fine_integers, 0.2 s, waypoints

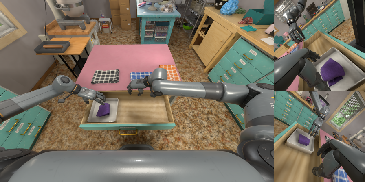R 468 14 190, 5 12 -99, 29 95 13, 39, tips 17 19 123, 26 74 125, 6 75 125, -15 75 121. L 429 290 129, -1 -6 -100, -1 100 -6, 96, tips 17 10 123, 29 -103 125, 6 -104 125, -18 -103 121. Base. Head 0 54. Camera 123 0 696, 58 0 -81, 0 -100 0
46751,1391,19034,4683,30711,1985,3910,1682,1883,12322,2603,7438,12483,560,7450,12461,-1508,7485,12119,42931,28964,12927,120,-31296,888,9600,1699,972,12291,2875,-10301,12452,560,-10352,12495,-1763,-10311,12147,0,0,0,-8,9485

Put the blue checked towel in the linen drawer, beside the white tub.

46735,1379,19046,4684,30711,1983,3922,1694,1924,12325,2586,7359,12478,560,7370,12454,-1500,7498,12118,44191,30185,15211,121,-31274,894,8946,1700,410,12471,2887,-10018,12499,560,-10159,12497,-1765,-9885,12147,20,0,-1,-9,9456
